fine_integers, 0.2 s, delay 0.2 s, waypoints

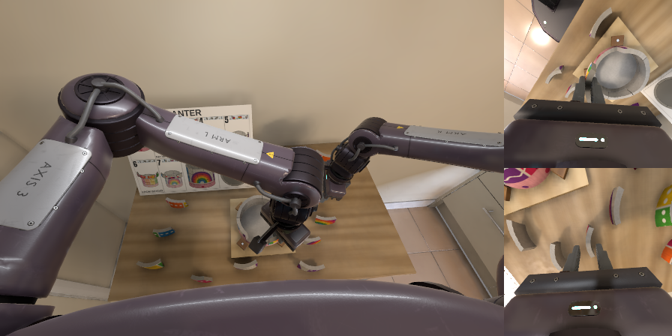R 440 -266 61, 3 11 -99, 98 -20 0, 30. L 291 -94 139, 0 0 -100, 82 57 0, 10. Base. Camera 126 -10 701, 57 -4 -82, -8 -100 0
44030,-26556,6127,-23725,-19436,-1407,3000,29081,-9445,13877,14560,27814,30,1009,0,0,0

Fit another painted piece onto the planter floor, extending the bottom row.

44080,-26526,6129,-23610,-19633,-1319,3000,30724,-11175,9331,13252,28511,22,8,-27,25,0
